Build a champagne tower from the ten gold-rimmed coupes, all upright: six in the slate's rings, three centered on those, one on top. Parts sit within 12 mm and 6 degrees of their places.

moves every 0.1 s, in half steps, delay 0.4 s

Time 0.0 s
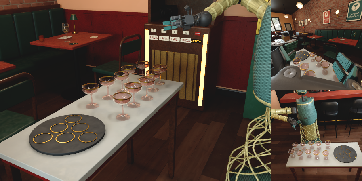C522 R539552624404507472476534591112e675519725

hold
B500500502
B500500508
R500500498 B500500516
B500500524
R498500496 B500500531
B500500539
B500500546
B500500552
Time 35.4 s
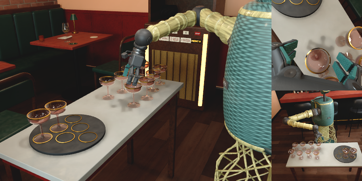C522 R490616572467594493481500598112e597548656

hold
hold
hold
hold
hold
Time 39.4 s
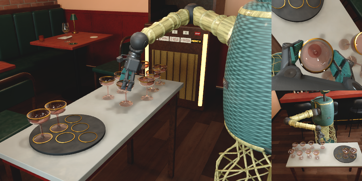C522 R477616557468595497489500599089e568537648

R430496415498534500500
R430496415500532502500
R432496413500532502500
R432496415500530502500e409494406
R430498415500526502500e417502408
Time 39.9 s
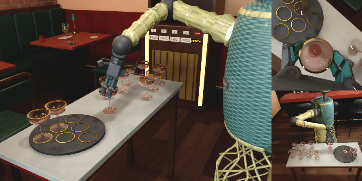C522 R457615534468595507520499598089e533528627

R430502417500520502500
R428502418500512502500
R430504419
R434506429
R443510443
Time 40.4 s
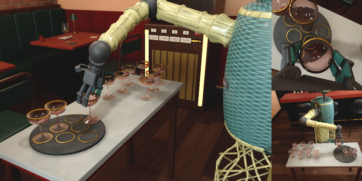C522 R438615511471594516546499589089e508526600

R460512464
R477512485
R490506499
R498502500498500500500
hold
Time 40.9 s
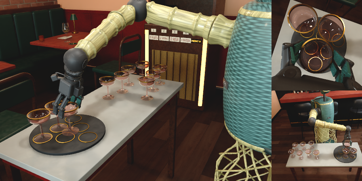C522 R420617492472594517549499587089e496528580

hold
hold
hold
R502498502
R502498502
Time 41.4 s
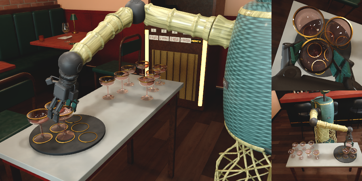C522 R418619490471594516549500587089e495529579

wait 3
R500500500
R498504500
R496508500
R496510500
R498510500
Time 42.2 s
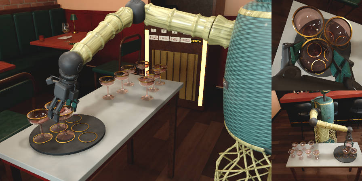C522 R418619491471594516549500587089e495529580

R500510500
R502508500
hold
hold
hold
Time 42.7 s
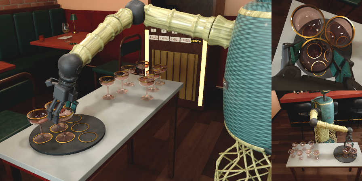C522 R418621491471594516549500587089e495531579

hold
hold
R500500498
hold
hold
R500500498500500500513
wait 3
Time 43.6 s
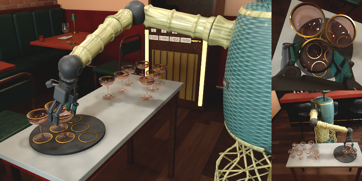C522 R418622491471594516549500587089e495531579

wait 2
R500486500
R500472500
R502462504
R507462512e511486515
R512466533e520488535
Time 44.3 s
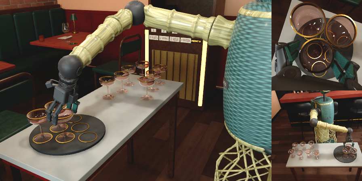C522 R418621491471594516549500587102e495531579

R519476561500498500500e531488555
R528484585500494500500e546490578
R533490598500492500510e557498591
R535492604500486500500
R535496604502480500500
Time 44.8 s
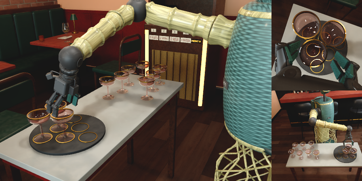C522 R419613496471594516549500587102e500526587

R535496604502476500500
R535498602500476500500
R537500604500476498500
R535502604500474500500e590522584
R535500604500474500500e594526579
